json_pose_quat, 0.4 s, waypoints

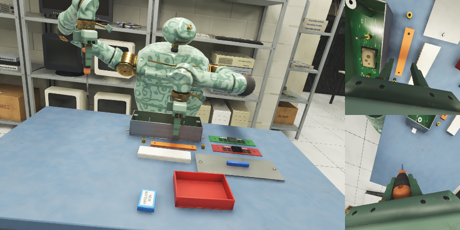R 430 -343 275, 1 0 -100, 80 60 1, 31. L 539 32 77, -1 -1 -100, 100 0 -1, 46. Base. Camera 1380 -23 463, -93 4 -36, 0 99 12
{"right": {"position": [0.430, -0.343, 0.275], "rotation": [0.004, 0.448, 0.894, 0.003], "gripper": 0.031}, "left": {"position": [0.539, 0.032, 0.077], "rotation": [0.000, -0.707, -0.707, 0.005], "gripper": 0.046}, "base": [0.000, 0.000, 0.000]}

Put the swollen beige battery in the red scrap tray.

{"right": {"gripper": 0.000}, "left": {"position": [0.475, 0.012, 0.115], "rotation": [0.001, -0.708, -0.707, 0.005], "gripper": 0.059}}
